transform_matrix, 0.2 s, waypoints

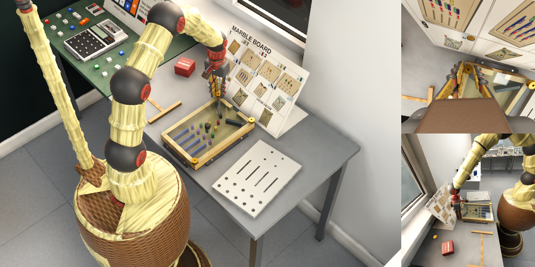R 605 162 64, 1 0 -100, 23 -97 0, 23. Camera -386 -840 1499, 42 48 -77, 71 -70 -5
matrix: 0.973 0.231 0.012 0.605 0.231 -0.973 -0.002 0.162 0.011 0.005 -1.000 0.064; gripper: 0.023

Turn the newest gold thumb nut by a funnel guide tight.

matrix: 0.961 -0.278 0.010 0.605 -0.278 -0.961 0.003 0.162 0.009 -0.006 -1.000 0.064; gripper: 0.017
